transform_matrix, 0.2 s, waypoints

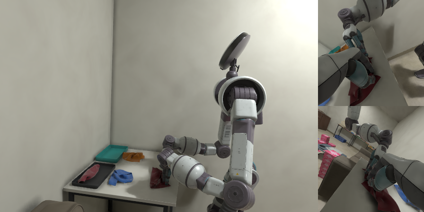R 410 -19 42, -1 44 -90, -1 90 44, 0, tips 21 54 151, 30 67 154, 6 64 152. L 398 85 20, 0 -3 -100, -18 98 -3, 13, tips 22 -43 152, 30 -75 154, 6 -78 154. Base. Camera 266 1400 704, 16 -98 -14, -98 -17 6
right matrix: -1.000 -0.010 -0.009 0.410 -0.013 0.898 0.439 -0.019 0.004 0.439 -0.899 0.042; gripper: 0.000; thumb: 0.021 0.054 0.151; index: 0.030 0.067 0.154; middle: 0.006 0.064 0.152
left matrix: -0.983 -0.185 0.004 0.398 -0.185 0.982 -0.034 0.085 0.002 -0.034 -0.999 0.020; gripper: 0.013; thumb: 0.022 -0.043 0.152; index: 0.030 -0.075 0.154; middle: 0.006 -0.078 0.154
base: 0.000 0.000 0.000

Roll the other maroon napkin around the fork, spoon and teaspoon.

right matrix: -1.000 -0.010 -0.009 0.410 -0.013 0.898 0.439 -0.019 0.004 0.439 -0.898 0.042; thumb: 0.023 0.065 0.147; index: 0.029 0.057 0.150; middle: 0.006 0.063 0.152
left matrix: -0.983 -0.184 0.004 0.398 -0.184 0.982 -0.038 0.085 0.003 -0.038 -0.999 0.017; gripper: 0.000; thumb: 0.023 -0.055 0.149; index: 0.030 -0.067 0.152; middle: 0.006 -0.074 0.153
